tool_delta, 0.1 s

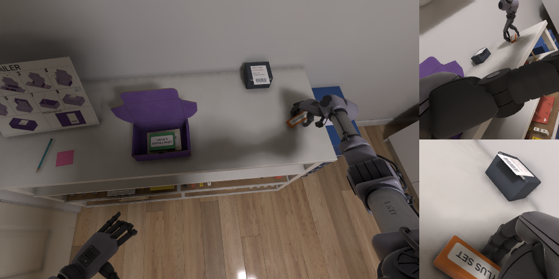R 420 826 489, 0 100 0, -52 0 85, 62, tips 15 9 124, 24 85 125, 5 86 125, -14 86 122, -36 83 111. L -259 692 -27, 15 97 21, -55 26 -80, 77, tips 120 3 40, 24 -89 123, 5 -87 120, -14 -84 117, -42 -112 96. Base. Camera 1662, 0 91 42, 100 0 0

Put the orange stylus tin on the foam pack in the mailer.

R500500500500500500495t500504500i500496500m500496500r500497500l499503499 L500500500500500500499t500500500i500500501m500500500r500500500l500498499 B500500500
